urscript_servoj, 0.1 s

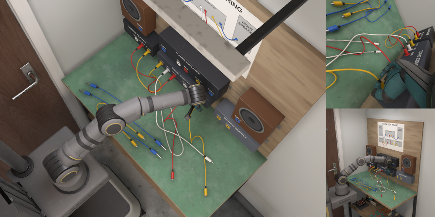R joints 6 52 -25 51 -142 -74 56, 606 -144 117, 24 -41 -88, 7 91 -40, 9, tips 14 24 90, 15 55 92, 5 36 62. Torso joints 539. Base. Camera 86 -510 1593, 26 28 -92, 73 -68 0
servoj([0.1084, 0.8995, -0.4356, 0.8964, -2.4815, -1.2995, 0.9845])
rq_move(225)
set_thumb([0.014, 0.024, 0.090])
set_index([0.015, 0.055, 0.092])
set_middle([0.005, 0.036, 0.062])
set_torso([0.539])
set_base([0.000, 0.000, 0.0000])

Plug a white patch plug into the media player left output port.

servoj([0.1084, 0.8382, -0.4422, 0.9486, -2.4737, -1.3062, 0.9768])
rq_move(224)
set_index([0.014, 0.056, 0.091])
set_middle([0.005, 0.037, 0.062])
